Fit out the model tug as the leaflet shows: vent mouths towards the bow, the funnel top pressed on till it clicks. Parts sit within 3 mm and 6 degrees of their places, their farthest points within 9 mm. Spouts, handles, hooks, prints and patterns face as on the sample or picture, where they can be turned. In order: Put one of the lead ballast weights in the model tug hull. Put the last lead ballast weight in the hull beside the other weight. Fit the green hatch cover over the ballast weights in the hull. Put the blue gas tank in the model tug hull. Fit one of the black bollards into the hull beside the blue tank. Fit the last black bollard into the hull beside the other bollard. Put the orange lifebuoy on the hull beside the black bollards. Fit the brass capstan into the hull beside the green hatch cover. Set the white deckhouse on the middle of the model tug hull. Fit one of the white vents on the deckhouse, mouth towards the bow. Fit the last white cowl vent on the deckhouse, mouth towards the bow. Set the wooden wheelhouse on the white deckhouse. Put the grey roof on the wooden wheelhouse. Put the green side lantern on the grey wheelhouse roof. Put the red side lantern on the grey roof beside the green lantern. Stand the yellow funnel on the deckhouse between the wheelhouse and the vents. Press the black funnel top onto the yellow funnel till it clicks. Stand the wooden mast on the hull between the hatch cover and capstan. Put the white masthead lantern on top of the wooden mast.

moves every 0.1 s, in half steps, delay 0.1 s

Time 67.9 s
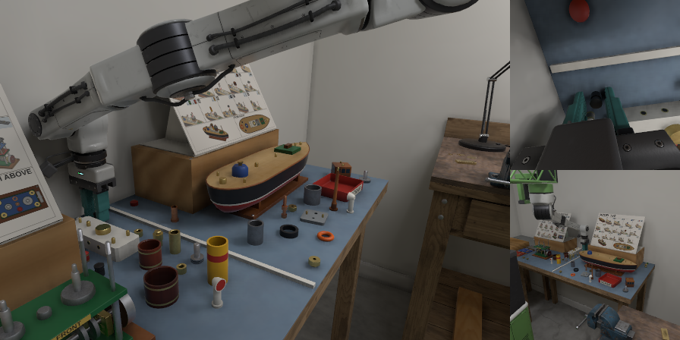C519 R412592427500600500588500452028e473502381

R500498500500500500493
R500500500
R500500500500500500493
hold
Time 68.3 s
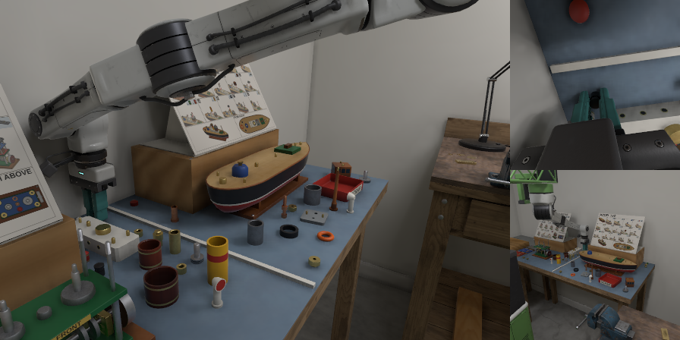C519 R412592427500600500588500452017e473502381

R500500500500500500493
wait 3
R502488501
R504476499500498500500e492478485
R523462495500490500500
